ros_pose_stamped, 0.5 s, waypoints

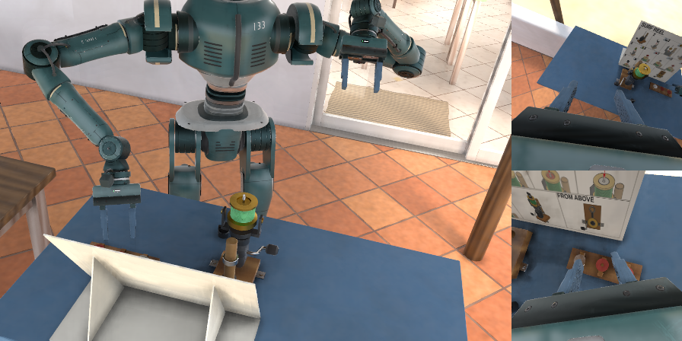R 502 -328 91, 56 1 -83, 2 -100 -1, 52. L 398 267 435, 69 -18 -70, -25 -97 -1, 68. Base. Camera 1524 -261 970, -81 20 -56, 19 98 9
right_pose: {position: {x: 0.5016, y: -0.3279, z: 0.0906}, orientation: {x: -0.955, y: -0.008, z: -0.295, w: 0.005}}
right_gripper: {position: 0.0519}
left_pose: {position: {x: 0.3983, y: 0.2667, z: 0.4353}, orientation: {x: 0.914, y: -0.118, z: 0.385, w: 0.047}}
left_gripper: {position: 0.0683}
base: {forward: 0.0000, left: 0.0000, turn_left: 0.000}

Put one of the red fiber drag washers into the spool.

right_pose: {position: {x: 0.4996, y: -0.3337, z: 0.0672}, orientation: {x: -0.955, y: -0.006, z: -0.296, w: 0.004}}
left_pose: {position: {x: 0.3985, y: 0.2670, z: 0.4352}, orientation: {x: 0.914, y: -0.118, z: 0.385, w: 0.047}}
base: {forward: 0.0000, left: 0.0001, turn_left: 0.000}
